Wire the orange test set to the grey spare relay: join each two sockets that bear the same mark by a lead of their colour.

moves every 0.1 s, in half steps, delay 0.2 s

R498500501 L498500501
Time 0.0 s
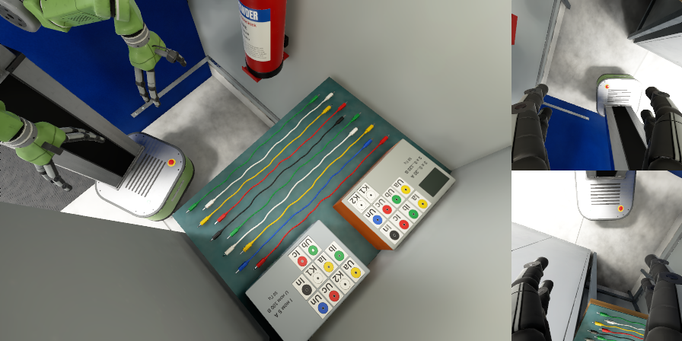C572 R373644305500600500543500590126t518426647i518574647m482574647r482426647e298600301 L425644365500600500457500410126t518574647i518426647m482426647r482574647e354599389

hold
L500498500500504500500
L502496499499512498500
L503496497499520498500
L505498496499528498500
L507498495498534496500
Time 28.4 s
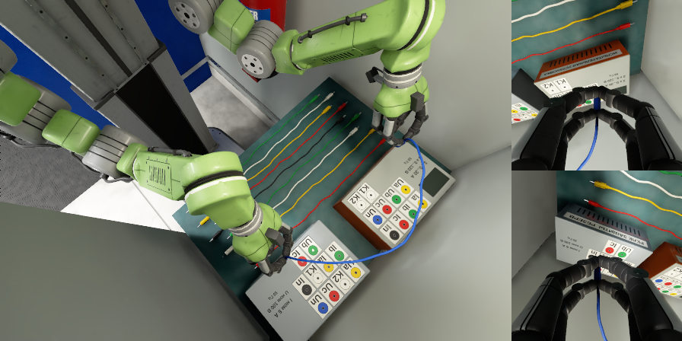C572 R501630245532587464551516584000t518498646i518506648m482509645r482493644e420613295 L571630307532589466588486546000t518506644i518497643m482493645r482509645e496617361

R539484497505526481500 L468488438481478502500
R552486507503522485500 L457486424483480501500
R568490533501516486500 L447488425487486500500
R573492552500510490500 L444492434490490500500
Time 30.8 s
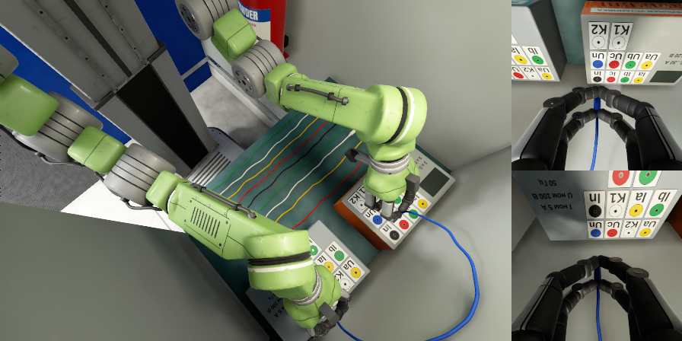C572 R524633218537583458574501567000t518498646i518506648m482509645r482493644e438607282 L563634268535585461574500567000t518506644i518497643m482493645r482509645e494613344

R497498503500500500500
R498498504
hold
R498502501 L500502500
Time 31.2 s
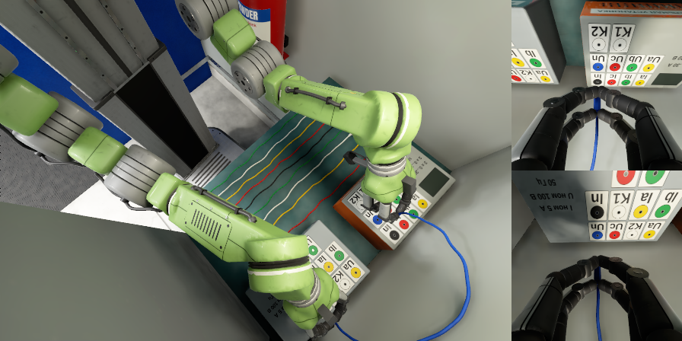C572 R524635218537583458574501567000t518498646i518506648m482509645r482493644e438608282 L563635268535585461574500567000t518506644i518497643m482493645r482509645e494614344

R498518501 L500516503
R498536501502500499500 L501534504
R500550503 L500548503
R500552503 L498552501
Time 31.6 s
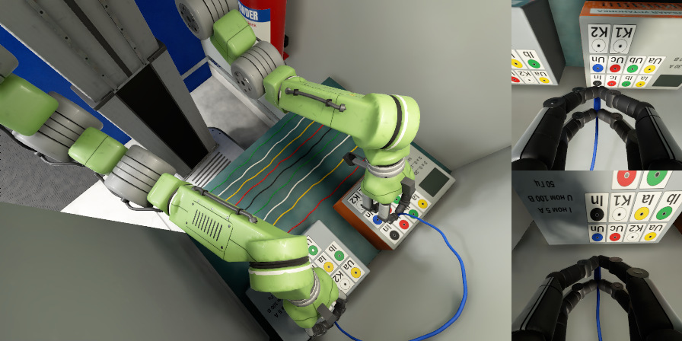C572 R524638218537583458574501567000t518498646i518506648m482509645r482493644e437608282 L563638268535585461574500567000t518506644i518497643m482493645r482509645e493614344

R497546503 L497546503
R497534503 L497536503
R498524501 L497524503
R498520501 L498516501
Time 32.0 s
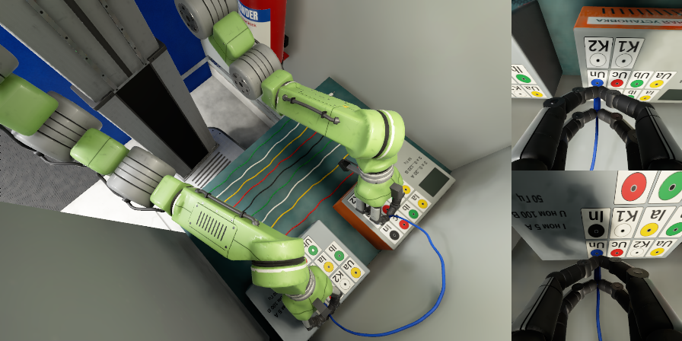C572 R524648218537583459574500567000t518498646i518506648m482509645r482493644e436612283 L563648268535585461574500567000t518506644i518497643m482493645r482509645e492618346

R498514501 L498514501
R497514503 L498512501
L498510501
hold
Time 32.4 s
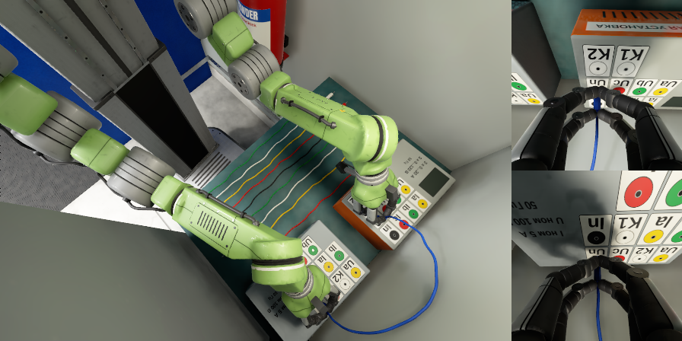C572 R524652218537583458574500567000t518498646i518506648m482509645r482493644e435613283 L563652268535585461574500567000t518506644i518497643m482493645r482509645e491619347

hold
hold
R498512501 L498508501
R497516503 L498514504
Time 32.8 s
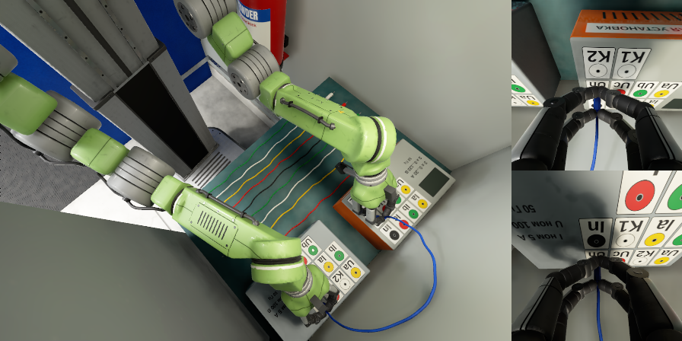C572 R524653218538583458574500567000t518498646i518506648m482509645r482493644e435613283 L563653268535585461574500567000t518506644i518497643m482493645r482509645e491620347

R495526504 L497524505
R497534503 L497534503
R497544503 L497542503
R497552503 L500544503
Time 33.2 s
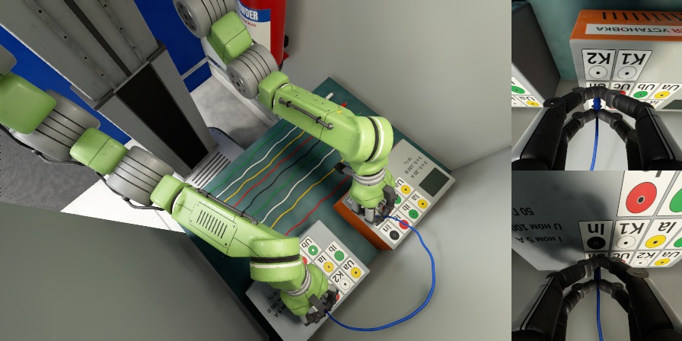C572 R524654218539582458574500567000t518498646i518506648m482509644r482493644e435614283 L563654268536584460574500567000t518506644i518497643m482493645r482509645e491620348

R497546503 L498544504
R496540501i500447447 L498540504
R496522501 L500522503
R497504500 L501502502
